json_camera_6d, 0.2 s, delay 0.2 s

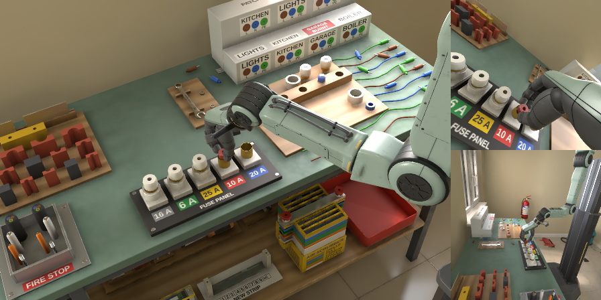R -4 1 1257, 6 70 71, -46 -61 64, 17, tips 19 38 149, 30 74 150, 8 74 150, -13 52 68. Base. Camera 975, -6 -70 -71
{"arm": {"position": [-0.004, 0.001, 1.257], "rotation": [-0.884, 0.373, -0.283, -0.464, -0.613, 0.640], "gripper": 0.017, "thumb": [0.019, 0.038, 0.149], "index": [0.030, 0.074, 0.150], "middle": [0.008, 0.074, 0.150], "ring": [-0.013, 0.052, 0.068]}, "base": [0.000, 0.000, 0.000]}

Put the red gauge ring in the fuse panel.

{"arm": {"position": [-0.004, 0.004, 1.260], "rotation": [-0.884, 0.373, -0.283, -0.464, -0.613, 0.640], "gripper": 0.003, "thumb": [0.021, 0.047, 0.146], "index": [0.030, 0.070, 0.149], "middle": [0.008, 0.070, 0.148], "ring": [-0.013, 0.052, 0.068]}, "base": [0.000, 0.000, 0.000]}
